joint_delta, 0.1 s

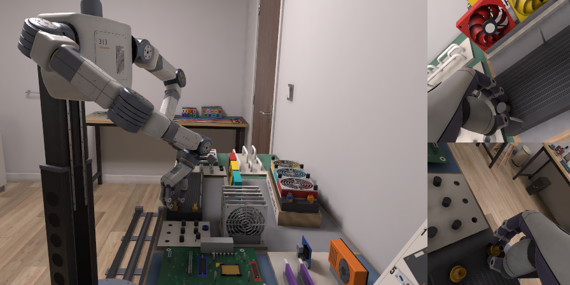R joints 60 1 -107 69 76 -101 -162, 395 -29 848, 0 0 -100, -50 -86 0, 16, tips 15 31 124, 24 63 126, 7 62 126, -10 40 66, -21 39 59. L joints -5 72 -69 126 -22 -67 118, 247 335 848, 0 0 -100, -90 -43 0, 16, tips 15 -31 125, 24 -62 125, 6 -61 126, -10 -41 66, -21 -39 60. Torso joints 861. Base. Camera 888 -906 1299, -37 90 -22, 92 39 3

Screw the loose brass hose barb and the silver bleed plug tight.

R500500500499500500500484t500501500i500495500m500499500r500500500l500500500 L500501500500500501501484t499499500i500504500m500502499l500500500
